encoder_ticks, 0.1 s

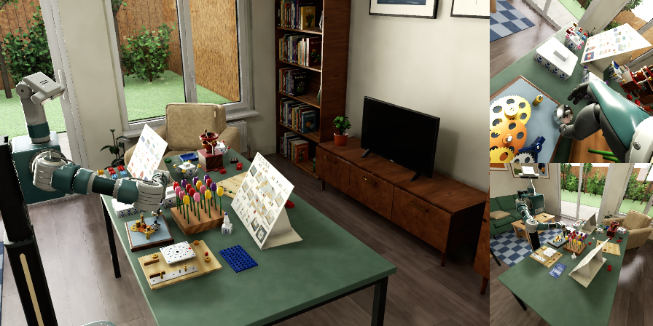R joints 73 28 -96 97 88 -41 -25, 464 88 839, 1 3 -100, 3 100 3, 53, tips 15 12 124, 24 81 125, 6 81 126, -10 40 66, -22 39 59. Torso joints 702. Base. Camera 90 -1713 1787, 39 84 -38, 90 -43 -4
2873,2371,951,3152,3047,1577,1763,53,15,12,124,24,81,125,6,81,126,-10,40,66,-22,39,59,702,0,0,2048

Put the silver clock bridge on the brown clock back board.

2918,2404,959,3196,3077,1553,1775,48,15,15,124,24,78,125,6,78,126,-10,41,65,-21,39,59,702,0,0,2048
